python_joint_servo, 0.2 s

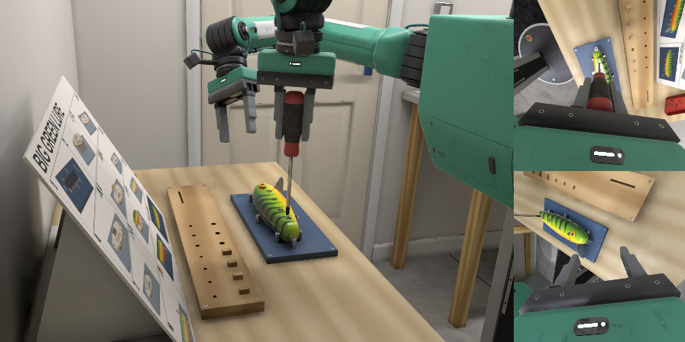R joints 102 66 -97 116 -64 68 -164, 514 -240 111, 0 50 -86, 50 -75 -44, 70. L joints 138 15 -124 108 132 -64 133, 488 18 182, 0 0 -100, 90 -44 0, 29. Torso joints 570. Base. Camera 747 725 387, -26 -90 -34, -96 27 3
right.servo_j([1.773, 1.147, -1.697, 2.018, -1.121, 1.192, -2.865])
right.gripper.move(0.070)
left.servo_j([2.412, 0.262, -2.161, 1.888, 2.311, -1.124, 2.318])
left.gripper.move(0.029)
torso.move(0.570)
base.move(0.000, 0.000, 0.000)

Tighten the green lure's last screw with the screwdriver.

left.servo_j([2.411, 0.262, -2.161, 1.886, 2.310, -1.125, 2.317])
left.gripper.move(0.019)
